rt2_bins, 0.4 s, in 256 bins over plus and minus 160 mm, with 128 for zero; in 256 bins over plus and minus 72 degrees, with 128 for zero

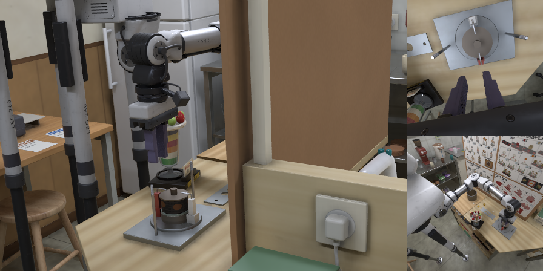R 497 -422 152, 0 1 -100, -11 -99 -1, 26. Base. Camera 1065 -1463 551, -39 87 -29, 92 39 -6

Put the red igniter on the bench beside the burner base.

0 126 121 102 128 128 127 196 128 128 128
